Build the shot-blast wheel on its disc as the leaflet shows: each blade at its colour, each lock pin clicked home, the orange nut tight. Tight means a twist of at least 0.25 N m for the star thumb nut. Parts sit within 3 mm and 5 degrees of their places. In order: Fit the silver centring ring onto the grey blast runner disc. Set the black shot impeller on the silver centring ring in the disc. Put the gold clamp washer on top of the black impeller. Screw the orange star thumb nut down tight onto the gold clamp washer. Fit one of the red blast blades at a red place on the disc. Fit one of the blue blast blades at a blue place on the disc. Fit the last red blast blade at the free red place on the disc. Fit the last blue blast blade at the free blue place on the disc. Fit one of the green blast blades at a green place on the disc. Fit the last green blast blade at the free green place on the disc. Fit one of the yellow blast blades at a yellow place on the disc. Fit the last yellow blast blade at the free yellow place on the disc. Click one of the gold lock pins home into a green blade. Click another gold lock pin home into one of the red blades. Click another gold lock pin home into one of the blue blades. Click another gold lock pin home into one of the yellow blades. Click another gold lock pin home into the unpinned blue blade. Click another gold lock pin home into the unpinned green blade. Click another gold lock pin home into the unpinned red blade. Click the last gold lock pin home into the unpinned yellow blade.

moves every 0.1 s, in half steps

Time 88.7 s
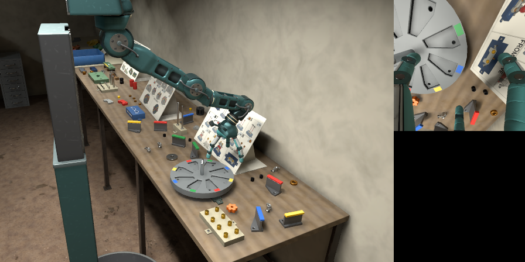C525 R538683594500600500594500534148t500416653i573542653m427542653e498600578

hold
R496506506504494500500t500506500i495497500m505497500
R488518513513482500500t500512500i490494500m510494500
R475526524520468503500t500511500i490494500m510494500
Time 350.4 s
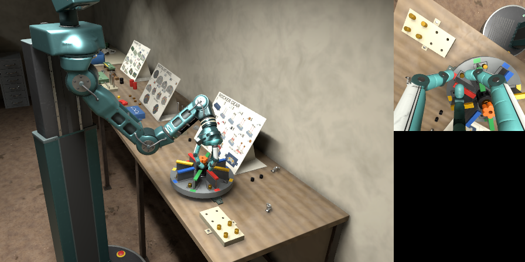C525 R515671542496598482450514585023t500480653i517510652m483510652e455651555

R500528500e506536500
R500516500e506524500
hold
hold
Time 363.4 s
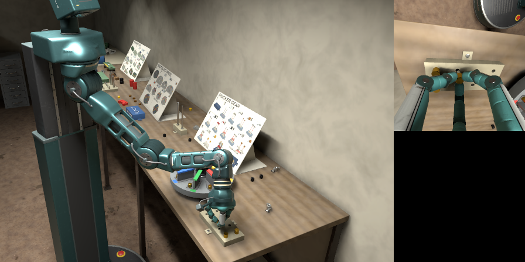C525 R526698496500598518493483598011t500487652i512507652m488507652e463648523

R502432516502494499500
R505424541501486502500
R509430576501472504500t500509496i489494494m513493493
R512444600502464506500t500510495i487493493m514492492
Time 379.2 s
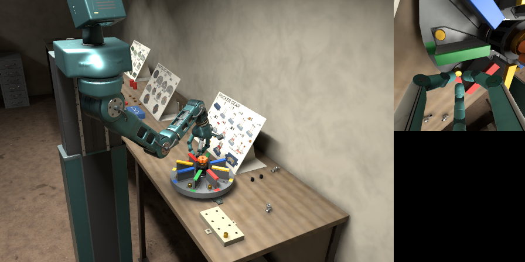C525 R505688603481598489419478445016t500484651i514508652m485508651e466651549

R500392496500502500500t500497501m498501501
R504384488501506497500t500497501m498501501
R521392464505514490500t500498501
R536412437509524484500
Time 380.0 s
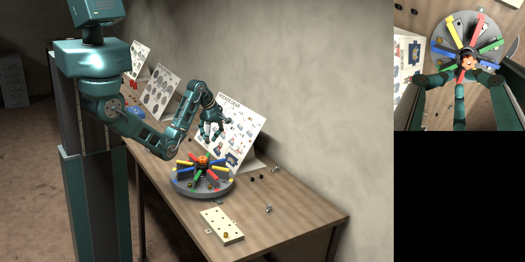C525 R518660578497600504403498476023t500480652i517510653m483510652e473652542

R532528379502546489500
R526528377502546493500
R521528375502546495500
R519526375502546495500
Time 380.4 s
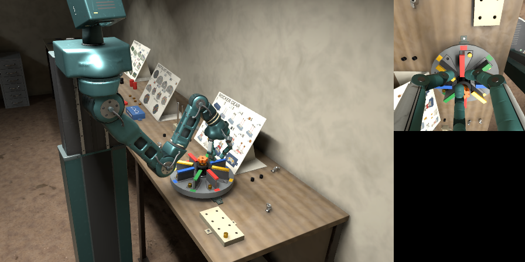C525 R525666552506600506401505511023t500480652i517510653m483510652e471661527

R515524375500546496500
R513524375500546496500
R509524377500546496500
R507526376500546496500
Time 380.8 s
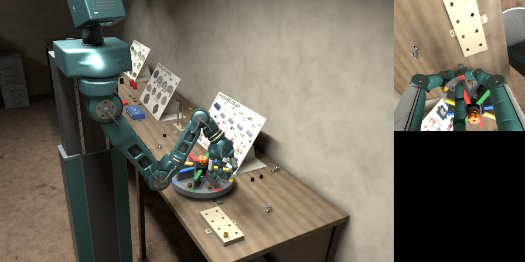C525 R529671524511599505411507545023t500480652i517510653m483510652e468666514

R506528378500546496500
R504534379501546497500
R503546383501546497500
R501558395499542496500
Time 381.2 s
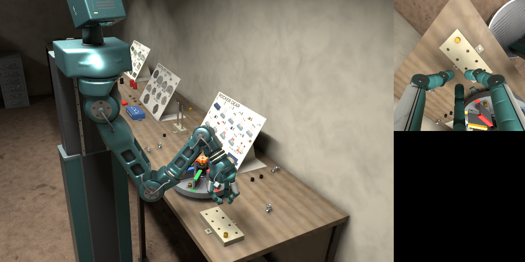C525 R530679497515599503432508573023t500480652i517510653m483510652e464670503

R501574423499530496500
R500584455499518498500
R499578481
R501564497
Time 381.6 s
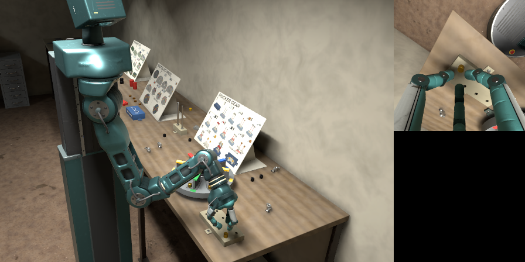C525 R531693486516599501444508583023t500480652i517510653m483510652e455673500

R504550500499500498500
R507540502
R504522500
hold
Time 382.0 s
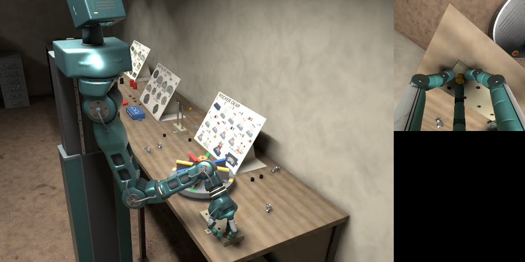C525 R532704485516599500445509583022t500480652i517510653m483510652e452674500

hold
Rt500502500i498499500m502499500
Rt500505500i496497500m504498500
Rm504497500
Rt500505500i495497500m505497500
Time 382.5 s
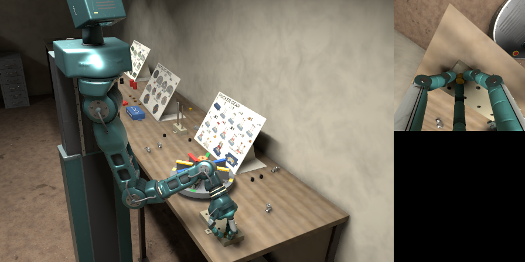C525 R532704485517599500445509583016t500484652i514508653m486508653e452674500

Rt500505500i499500500m501500500
Rt500505500
R500502500t500503498i494497497m506496497
Rt500506496i487493493m513492493
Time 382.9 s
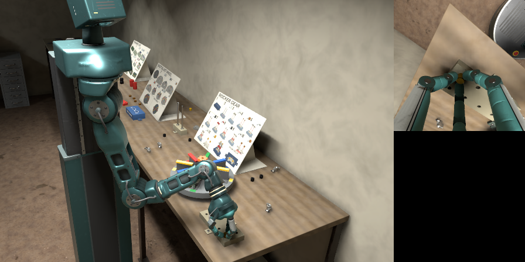C525 R532704485517599500445509583013t500487653i514508653m486508653e452674500

Rt500510493i481490489m519489489
Rt500511494
R500498500
R500490500
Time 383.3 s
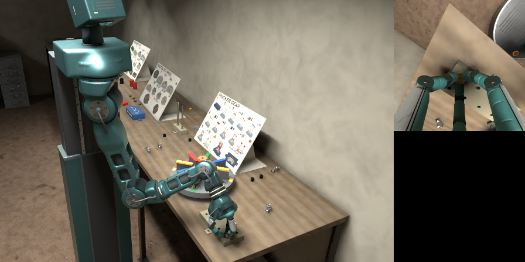C525 R532704486517599500445509583010t500488651i512507652m488507653e451674500

R500480500497500499500
R498470501
R499462503
R502446510500496500500
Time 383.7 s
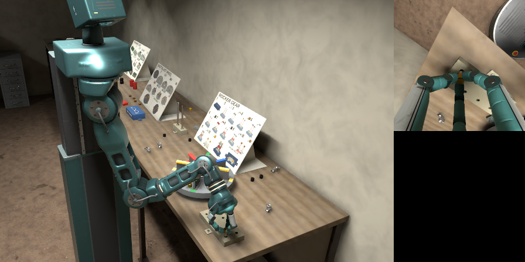C525 R531698486517599499445510583010t500488651i512507652m488507653e453674500

R505430524500488500500
R508432557502472499500
R511442588503456501500
R512452607503446501500
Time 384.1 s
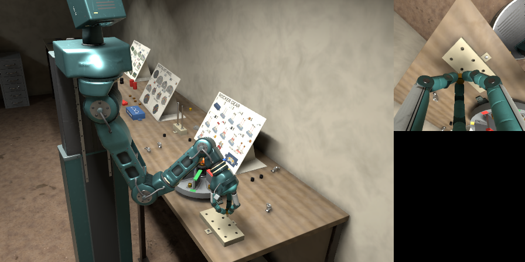C525 R533684498517598503429510570010t500488651i512507652m488507653e460671503

R512462611502444499500
R511468614502444499500
R511470614504444499500i482491489m518491489
R509472614504444499500i482491489m518491489
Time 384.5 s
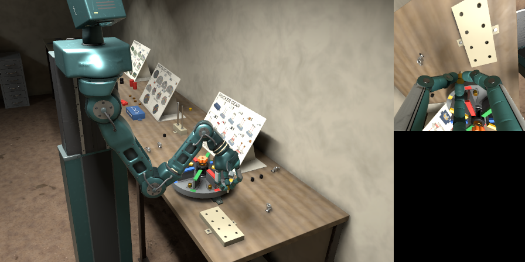C525 R535676523515598511406510534010t500488651i512507652m488507652e466668510

R507474615504442499500i482491489m518491489
R507476615503442497500i482491490m518491490
R507482615503444497500i482491490m518492490
R503502612503446497500i482491489m518492489
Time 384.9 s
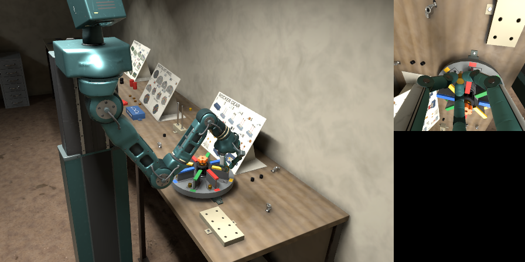C525 R535671549510598517401511491010t500488651i512507652m488507652e471664518

R503524599503452497500i482491489m518492489
R502552563504470499500i482491489m518492489
R503570525i482492490m518492490
R501568504i482492490m518492490
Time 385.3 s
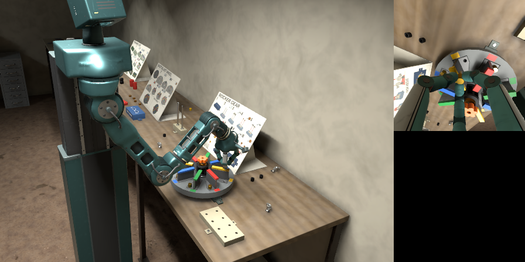C525 R536680564506598520406512468010t500488651i512507652m488507652e469665521

R499552498i482492490m518492490
R500528500i482492490m518492490
R500510500i481492490m518492490
Ri481492489m518492489
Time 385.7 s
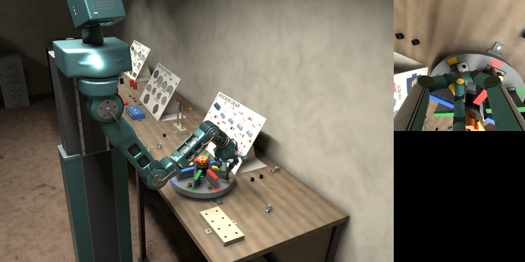C525 R536688564506598521406513469010t500488651i512507652m488507652e465667519

Rt500509495i481492489m518492489
R501502497t500512494i479490487m521490487
R500516496t500515492i475488484m525488484
R500528494i474488483m526488483
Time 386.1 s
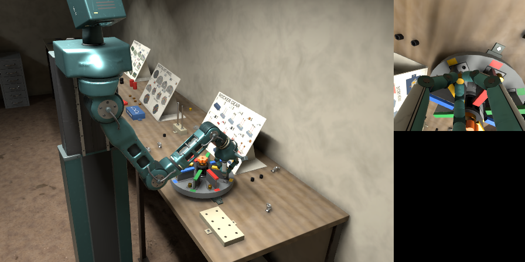C525 R536689563506598521406513469010t500489651i512507652m488507652e465667518

R499530496i474488483m526488483
R500522500i474488483m526488483
R501518502i474488483m526488483
R501518502i474488483m526488483
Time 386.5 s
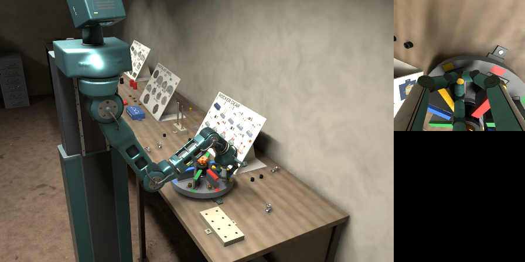C525 R536695563506598521406513469010t500489651i512507652m488507652e463668517

R501518502i474488483m526488484
R501522502i474488483m526488484
R501522502i474488483m526489484
R501526502498500501500i474489483m526489483
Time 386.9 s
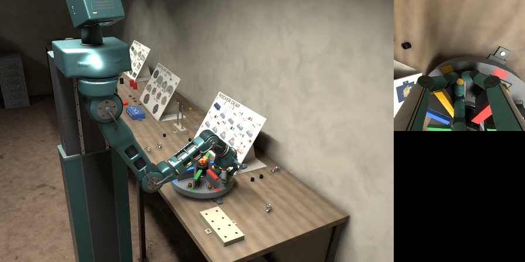C525 R536697563507597521406514469009t500489651i512507652m488507652e462669517

R501524502i475489483m526489483
Ri475489484m526489484
Ri475489484m526489484
Ri475489484m526489483
Rt500512494i480492489m520491488
R500512500t500504498i493497497m507497497
